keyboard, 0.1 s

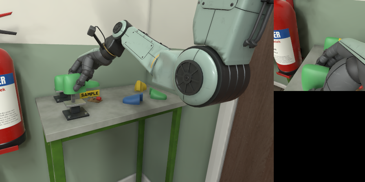R -224 162 596, -44 84 -31, -59 -1 81, 43, tips 20 23 149, 31 84 150, 9 86 150, -13 52 67. Base. Camera 280, 1 29 96, 100 -4 0

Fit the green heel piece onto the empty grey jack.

> f1 x15
